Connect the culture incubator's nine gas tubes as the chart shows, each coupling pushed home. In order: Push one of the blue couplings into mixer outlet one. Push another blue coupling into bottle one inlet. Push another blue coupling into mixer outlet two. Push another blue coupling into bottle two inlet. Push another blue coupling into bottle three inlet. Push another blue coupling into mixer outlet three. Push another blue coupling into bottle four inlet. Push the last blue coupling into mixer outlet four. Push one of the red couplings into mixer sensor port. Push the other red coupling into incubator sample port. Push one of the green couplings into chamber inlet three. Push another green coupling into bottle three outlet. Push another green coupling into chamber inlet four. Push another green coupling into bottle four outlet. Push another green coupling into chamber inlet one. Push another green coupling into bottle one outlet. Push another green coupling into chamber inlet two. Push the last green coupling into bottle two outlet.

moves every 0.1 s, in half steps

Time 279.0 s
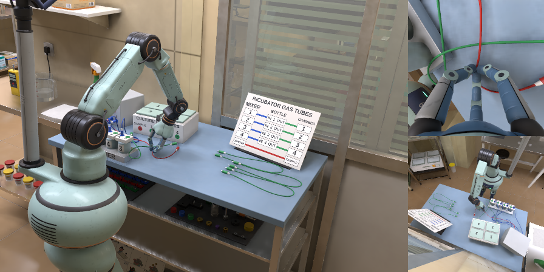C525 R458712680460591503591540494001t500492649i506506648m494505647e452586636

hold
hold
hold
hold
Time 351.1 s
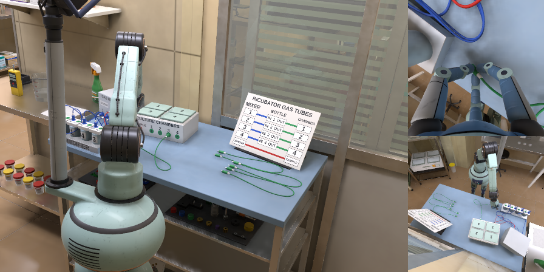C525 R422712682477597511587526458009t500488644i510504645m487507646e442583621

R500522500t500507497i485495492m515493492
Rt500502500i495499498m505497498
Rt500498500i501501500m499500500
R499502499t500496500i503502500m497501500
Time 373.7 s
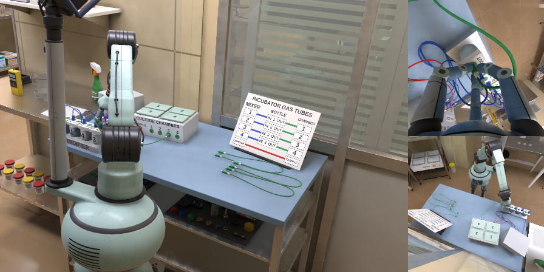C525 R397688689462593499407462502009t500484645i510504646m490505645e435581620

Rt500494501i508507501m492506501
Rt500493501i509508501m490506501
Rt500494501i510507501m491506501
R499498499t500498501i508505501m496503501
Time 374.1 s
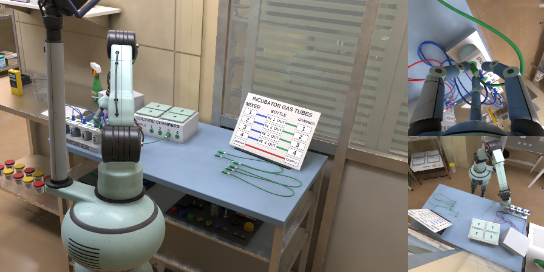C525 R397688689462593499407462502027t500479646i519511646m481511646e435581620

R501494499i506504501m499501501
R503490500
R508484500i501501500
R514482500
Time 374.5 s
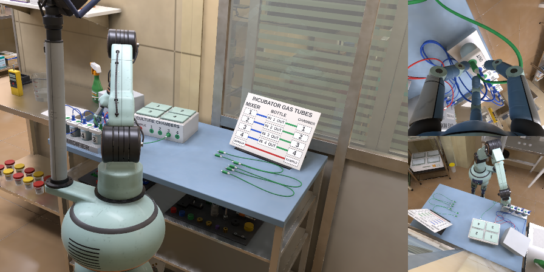C525 R398685689462593499407462502031t500478647i522513647m481511647e436580619

R524482498i499499500
R530482498i498499500
R523470500
R513456501i498498500
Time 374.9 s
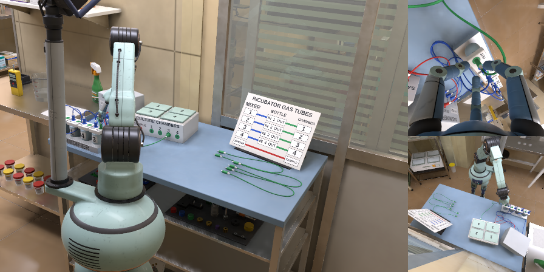C525 R403679689462593499408462502030t500478647i521512647m481511647e438578617

R507446501i498499500
R508440500
R508440500
R510448501500502500500
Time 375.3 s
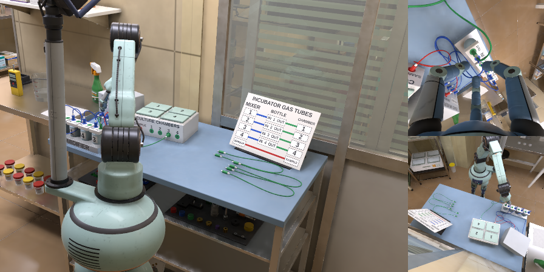C525 R405667689462593500407462502028t500478647i519511647m481511647e440573612

R524478504500516506500
R545508508503532511500
R564528510504546516500
R576534511506558517500
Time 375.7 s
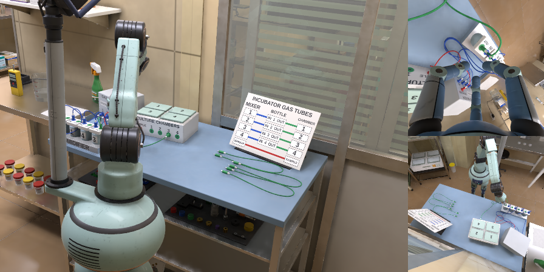C525 R415669692455589513415454525028t500478647i519511647m481511647e445571609

R586536512507568518500
R595540512507574518500
R599540508506578514500
R596536505503578511500
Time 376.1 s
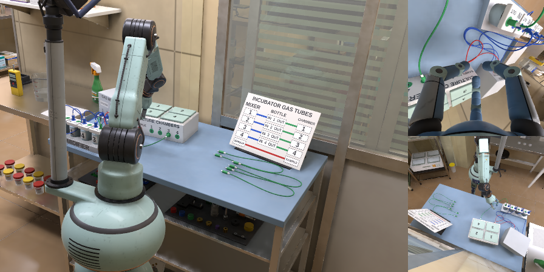C525 R436677695460582541447443563028t500478647i519511647m481511647e453568605

R596534505501580510500
R595532504500580508500
R598528501499582507500
R598526498497582506500
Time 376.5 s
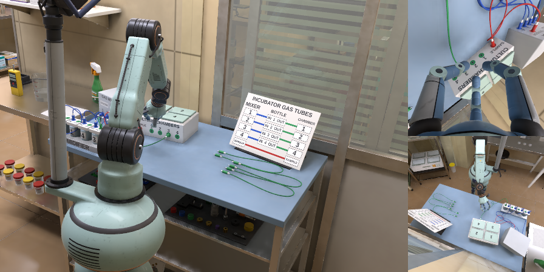C525 R458683696484580558496441581028t500478647i519511647m481511647e457568604

R596522497494580506500
R593520497493578507500
R576512497494564506500
R554506497496546504500
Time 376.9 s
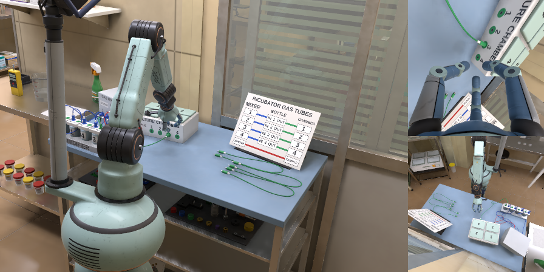C525 R477688694510583555540446574028t500478647i519511647m481511647e459569605

R545504497494538506500
R547504498494540506500
R565506497490552510500
R586508490487566516500
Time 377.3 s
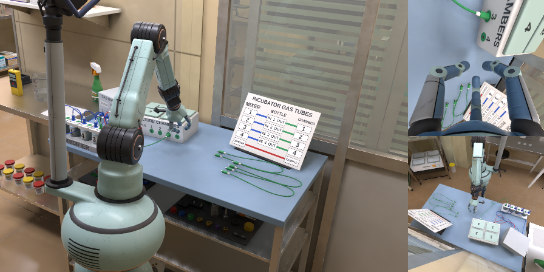C525 R490689692522587545567453557028t500478647i519511647m481511647e461571607

R595510484486572523500
R597510481486576526500
R596514480486572531500
R596518477486570537500t500504500i497498500m503498500
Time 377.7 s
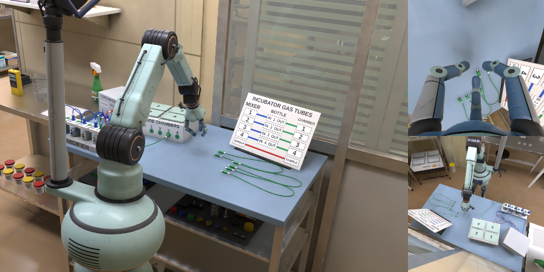C525 R511692687520595522596476515028t500478647i519511647m481511647e470577611

R592524475488568541500t500504498i496497498m504497498
R583530475492562542500t500503500i498498500m502498500
R573538477495556542500t500504498i495497498m505497498
R556540480496546538500t500501501i499500501m501500501
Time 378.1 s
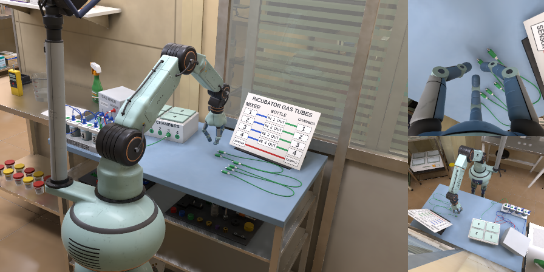C525 R528699682496599512596508471018t500483646i515508646m485508646e486590615

R541540484496536533500t500503499i495498498m505497498
R530538487499528527500t500499501i501501501m499501501
R521532490500522520500
R516522493500516514500
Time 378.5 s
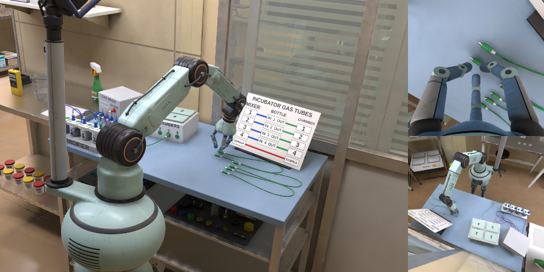C525 R533707680480597513585524453018t500483646i515509646m485509646e497601615

R507512496500508508500
hold
R500500500
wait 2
R499504501500498500500
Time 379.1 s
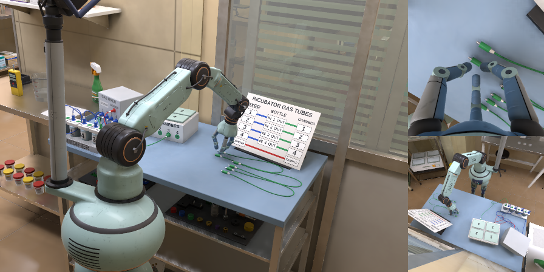C525 R534708679478597513583526451019t500482647i515509646m485509647e499603615

R499508504500496500500
R499512504500496500500
R499512501499496499500
R499510501499494499500
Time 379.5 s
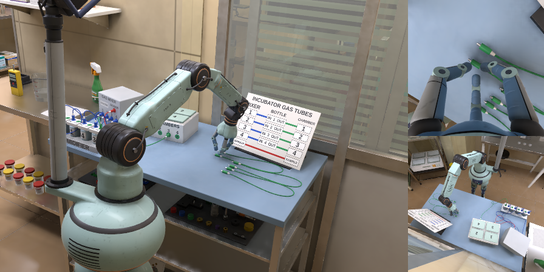C525 R534710680477597512585526454019t500482647i515509646m485509647e499605616

R499510504500494500500
R499512504500496500500
R500510503
R500508500500498500500
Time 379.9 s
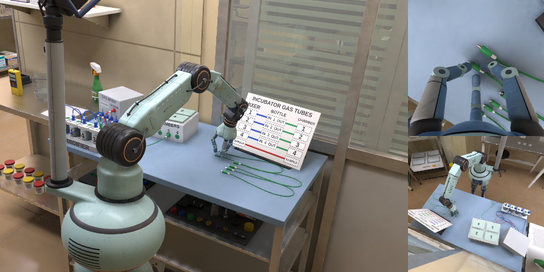C525 R533712681477597511586525456019t500482647i515509646m485509647e499607617

R500508500
R500508500
R500506500
R500506500
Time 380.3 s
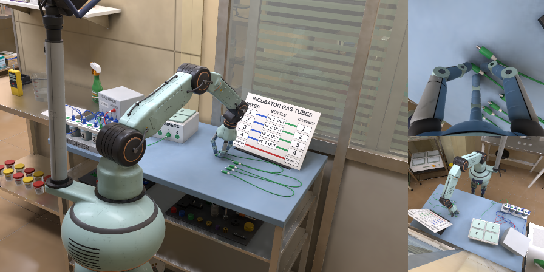C525 R533713681477597511587525457019t500482647i515509646m485509647e499608618

R500506500
R500508500
R500500500
hold
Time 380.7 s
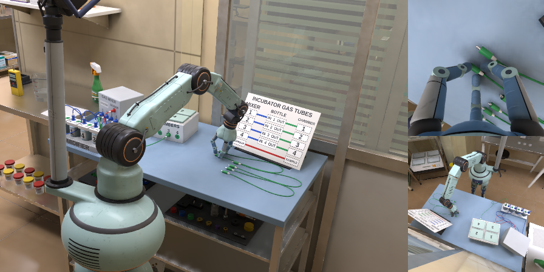C525 R533714681477597511587526457019t500482646i515509646m485509647e500608618

hold
Rt500499500
hold
hold
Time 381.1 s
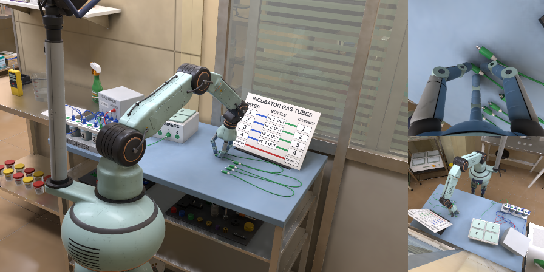C525 R533714681477597511587526457019t500482646i515509646m485509647e500608618

R500504500
R500508500
hold
hold
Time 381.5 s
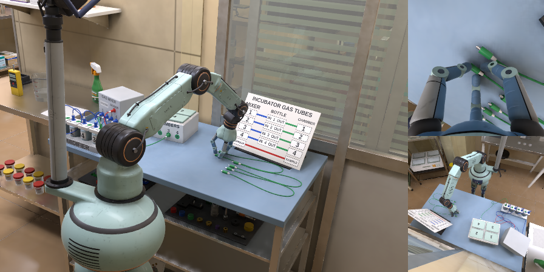C525 R533714681477597511587526457019t500482646i515509646m485509647e500609618

R499506501t500500501
R496506501
R494506503
R494506503t500499502
